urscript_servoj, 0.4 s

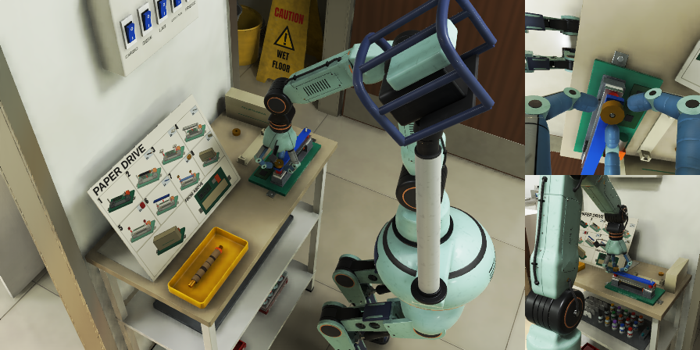R joints -1 -3 119 0 52 24, 357 3 82, 1 0 -100, 92 -39 1, 38, tips 0 -27 132, 23 14 133, -23 13 133. Torso joints 143. Base. Camera -7 1120 1272, 24 -65 -72, -94 -34 0
servoj([-0.0118, -0.0486, 2.0708, -0.0067, 0.9122, 0.4116])
rq_move(187)
set_thumb([0.000, -0.027, 0.132])
set_index([0.023, 0.014, 0.133])
set_middle([-0.023, 0.013, 0.133])
set_torso([0.143])
set_base([0.000, 0.000, 0.0000])

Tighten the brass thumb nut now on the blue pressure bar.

servoj([-0.0121, -0.0466, 2.0681, -0.0076, 0.9176, -0.5270])
rq_move(188)
set_thumb([0.000, -0.026, 0.132])
set_middle([-0.024, 0.014, 0.133])
